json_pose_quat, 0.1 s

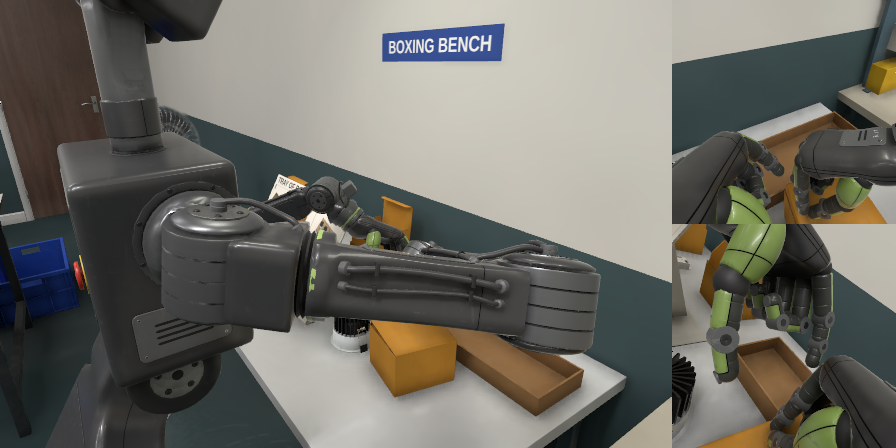R 476 -9 120, 4 24 -97, 84 51 17, 0, tips 15 39 124, 17 50 125, 6 44 68, -10 41 61, -21 40 56. L 466 30 183, -12 -57 -81, -98 21 0, 47, tips 15 -4 124, 15 -89 125, 6 -43 74, -10 -40 66, -21 -39 59. Base. Camera -61 -613 613, 48 80 -36, 85 -53 -3
{"right": {"position": [0.476, -0.009, 0.120], "rotation": [0.039, -0.479, -0.869, -0.118], "gripper": 0.000, "thumb": [0.015, 0.039, 0.124], "index": [0.017, 0.050, 0.125], "middle": [0.006, 0.044, 0.068], "ring": [-0.010, 0.041, 0.061], "little": [-0.021, 0.040, 0.056]}, "left": {"position": [0.466, 0.030, 0.183], "rotation": [0.238, 0.597, -0.742, 0.192], "gripper": 0.047, "thumb": [0.015, -0.004, 0.124], "index": [0.015, -0.089, 0.125], "middle": [0.006, -0.043, 0.074], "ring": [-0.010, -0.040, 0.066], "little": [-0.021, -0.039, 0.059]}, "base": [0.000, 0.000, 0.000]}

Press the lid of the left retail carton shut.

{"right": {"position": [0.477, -0.006, 0.110], "rotation": [0.039, -0.478, -0.869, -0.119], "thumb": [0.014, 0.042, 0.123], "index": [0.017, 0.047, 0.124], "little": [-0.021, 0.040, 0.055]}, "left": {"index": [0.015, -0.090, 0.125]}}
